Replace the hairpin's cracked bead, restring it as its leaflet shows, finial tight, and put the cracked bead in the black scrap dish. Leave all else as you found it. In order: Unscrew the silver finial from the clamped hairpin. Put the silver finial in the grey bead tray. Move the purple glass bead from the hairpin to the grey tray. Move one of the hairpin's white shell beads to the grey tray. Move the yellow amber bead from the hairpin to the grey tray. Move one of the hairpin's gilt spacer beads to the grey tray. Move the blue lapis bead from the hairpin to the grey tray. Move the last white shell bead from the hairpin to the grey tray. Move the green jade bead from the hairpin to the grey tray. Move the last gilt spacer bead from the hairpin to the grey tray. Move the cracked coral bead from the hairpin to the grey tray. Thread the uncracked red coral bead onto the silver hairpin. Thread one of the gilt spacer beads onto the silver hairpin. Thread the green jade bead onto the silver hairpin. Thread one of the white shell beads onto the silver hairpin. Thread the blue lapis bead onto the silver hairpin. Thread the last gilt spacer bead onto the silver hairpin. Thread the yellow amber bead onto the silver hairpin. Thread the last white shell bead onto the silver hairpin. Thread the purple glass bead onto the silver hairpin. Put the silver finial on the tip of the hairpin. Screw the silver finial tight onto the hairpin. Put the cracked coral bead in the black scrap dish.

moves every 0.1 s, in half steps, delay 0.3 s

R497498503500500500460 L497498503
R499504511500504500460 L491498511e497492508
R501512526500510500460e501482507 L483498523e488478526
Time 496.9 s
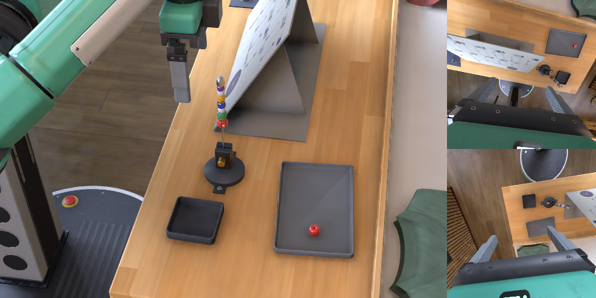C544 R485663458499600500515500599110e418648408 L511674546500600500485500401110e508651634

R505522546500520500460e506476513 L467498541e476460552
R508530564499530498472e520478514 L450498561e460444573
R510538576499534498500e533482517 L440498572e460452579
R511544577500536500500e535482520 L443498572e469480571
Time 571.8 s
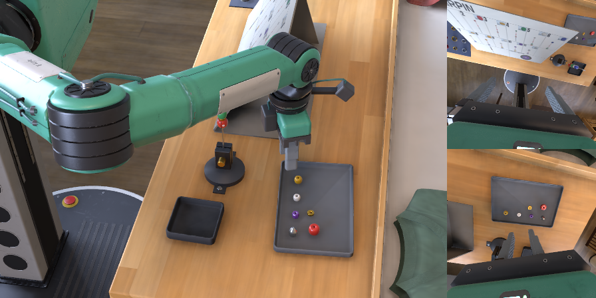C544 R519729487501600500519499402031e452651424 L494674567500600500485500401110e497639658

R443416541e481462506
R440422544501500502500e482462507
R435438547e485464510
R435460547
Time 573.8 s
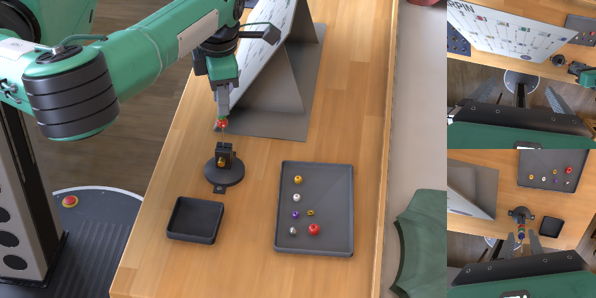C544 R492721506500600500519500402031e450643426 L494674567500600500485500401110e497639657

hold
hold
R498498501499500498495
hold
hold
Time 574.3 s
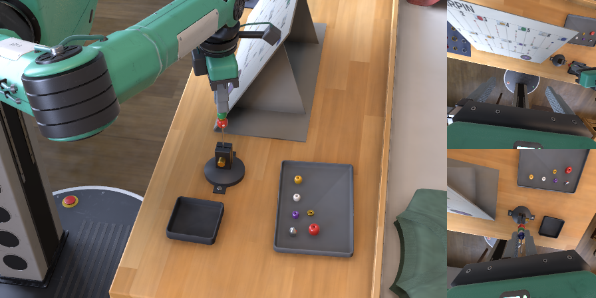C544 R492720506500600500519500402014e450643426 L494674567500600500485500401110e497639658

R497484500
R497468500
R497452503
R497440503
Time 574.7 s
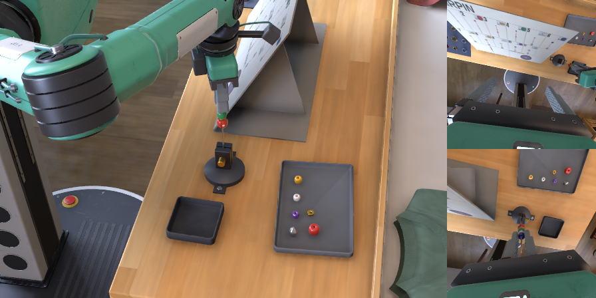C544 R492720506500600500519500402014e449643426 L494674567500600500485500401110e497639657

R498434501e484476503
R502436499e485476505
R518450493e494486505
R535470486e504496505
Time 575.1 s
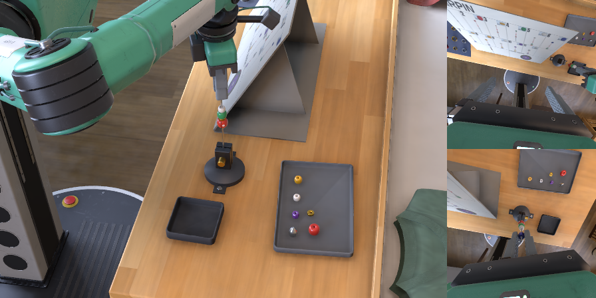C544 R492710506500600500519500402014e446639426 L494674567500600500485500401110e497639657

R551514477
R562556474500500500500
R566578473
R563582472
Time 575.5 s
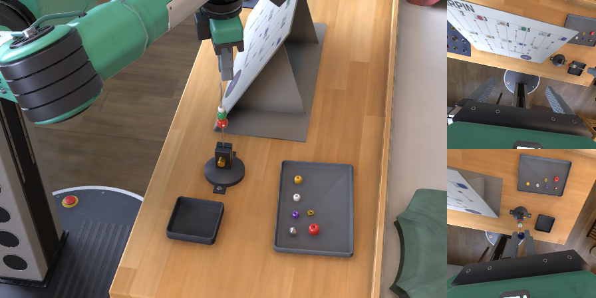C544 R497701504500600500519500402014e446638427 L494674567500600500485500401110e497639657

R560582475e535538507
R560582475
R562580474
R562582474
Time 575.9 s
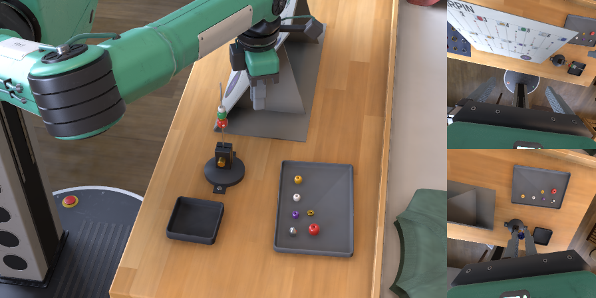C544 R511718498499600500519500402014e454647428 L494674567500600500485500401110e497639657

R560582475
R556580476
R543578482e531538518
R528572489
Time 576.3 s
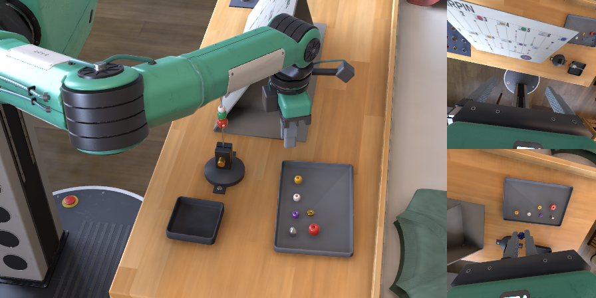C544 R525735492499600500519500402014e461656430 L494674567500600500485500401110e497639657

R512556495
R503536500
R500516500
hold
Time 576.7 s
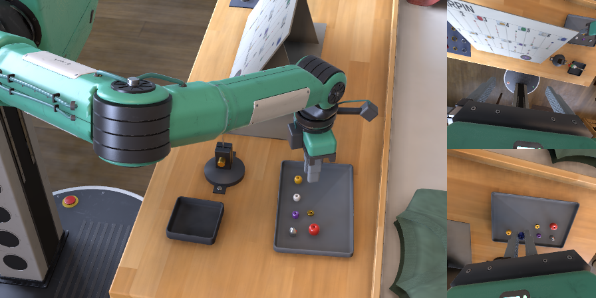C544 R533752489500600500519500402014e466664433 L494674567500600500485500401110e497639657

hold
hold
R497508500
R497518500
R498524501
